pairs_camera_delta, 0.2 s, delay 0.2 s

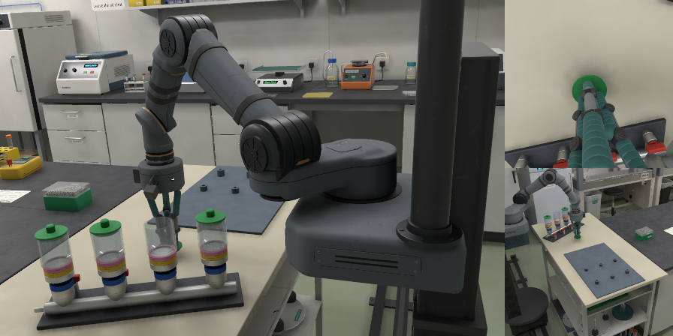R -200 173 1181, 5 95 32, 80 -23 55, 14. Base. Camera 564, -6 -95 -31

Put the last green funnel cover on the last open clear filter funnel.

position x=+1 y=-18 z=-21 rotation rx=-0.4 ry=+0.1 rz=-0.3 grip=-6 | base forward=+0 left=+0 turn_left=+0.0
